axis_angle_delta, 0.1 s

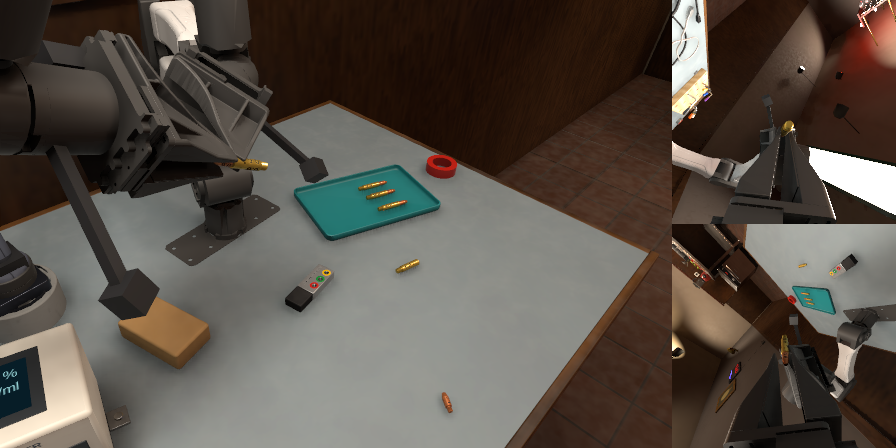R 296 114 306, -2 92 -40, -55 -34 -76, 19. L 286 144 295, 60 -79 15, 34 41 85, 9. Camera 584 -111 527, -46 64 -62, 79 62 5

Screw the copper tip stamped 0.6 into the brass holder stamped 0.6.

right position: 0.0 0.0 0.0; rotation: -0.10 -0.88 0.47 22.8
left position: 0.0 0.0 0.0; rotation: -0.14 0.09 0.99 0.1; gripper: 0.4
